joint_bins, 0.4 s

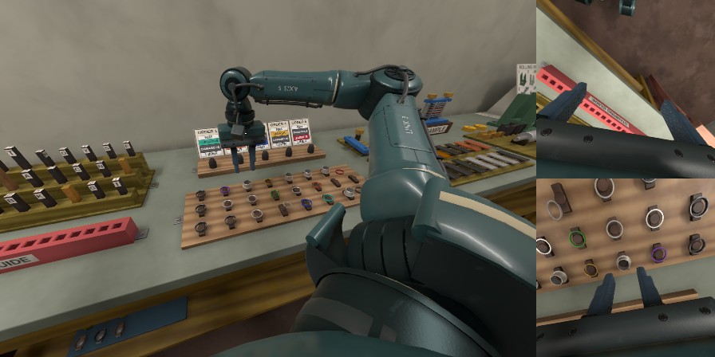R joints 134 62 -124 103 -71 91 -114, 429 -339 70, 1 0 -100, 51 86 0, 33. L joints 142 37 -117 91 130 -98 47, 427 196 207, 0 0 -100, 0 100 0, 110. Torso joints 333. Base. Head -48 35. Camera 89 -65 333, 55 -60 -57, -74 -67 0

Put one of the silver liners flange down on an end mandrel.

111 136 128 135 114 115 130 77 128 128 128 129 128 128 128 255 129 128 128 128 128 128
